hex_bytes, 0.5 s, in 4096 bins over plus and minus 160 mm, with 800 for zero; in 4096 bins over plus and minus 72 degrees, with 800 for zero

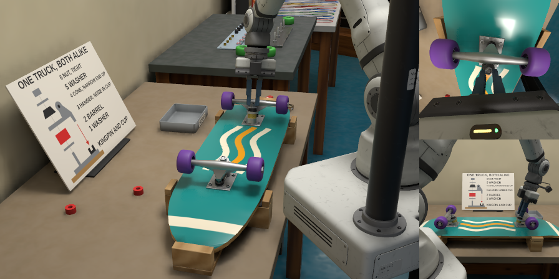R 108 530 1372, -8 97 -24, 99 6 -9, 13. Base. Camera 1489, -1 43 90, 100 3 0

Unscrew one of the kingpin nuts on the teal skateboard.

8148317FF7FA7FE345EC2800800800
